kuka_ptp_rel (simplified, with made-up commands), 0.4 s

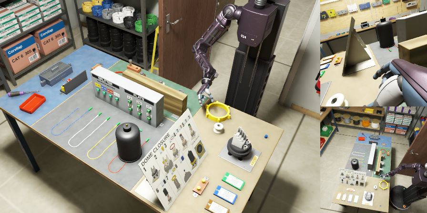R joints 25 27 -49 101 -2 -45 111, 546 -13 118, 38 71 -59, 88 -48 -1, 40, tips 13 3 105, 13 75 105, 5 37 62, -8 34 55, -18 33 50. Torso joints 750. Base. Camera 1737 542 1331, -57 -43 -70, -61 80 0

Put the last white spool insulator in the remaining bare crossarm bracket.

PTP_REL {A1 4.89, A2 -10.27, A3 -3.43, A4 -20.13, A5 -1.69, A6 12.91, A7 -1.29}
GRIP(40.7)
